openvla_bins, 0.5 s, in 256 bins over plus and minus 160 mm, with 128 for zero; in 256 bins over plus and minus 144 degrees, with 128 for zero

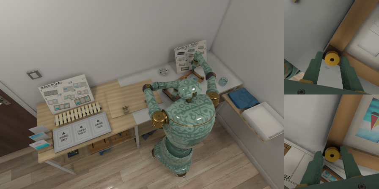R 590 -292 1814, 1 58 82, -36 76 -54, 33. L 331 27 1593, 1 58 81, 57 -67 47, 33. Base. Camera 1382, -1 -58 -82

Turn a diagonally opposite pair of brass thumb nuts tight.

128 128 128 127 97 84 77 128 129 128 128 96 84 77 128 128 128
